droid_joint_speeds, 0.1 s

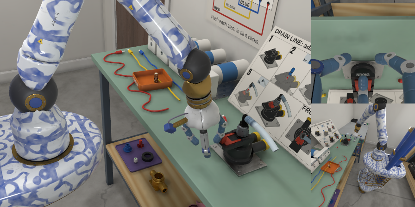R joints 6 19 -31 120 32 36 -120, 441 -209 85, 26 0 -97, 49 86 13, 45, tips 0 -31 146, 26 16 146, -26 15 146. Torso joints 463. Base. Camera -20 -788 674, 39 74 -54, 89 -45 3

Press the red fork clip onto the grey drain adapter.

[-0.02, 0.18, 0.06, -0.25, 0.02, 0.08, 0.13, 0.68, 0.000, 0.000, 0.000, 0.000, 0.000, 0.000, 0.000, 0.000, 0.000, 0.000, 0.000, 0.000, 0.00]
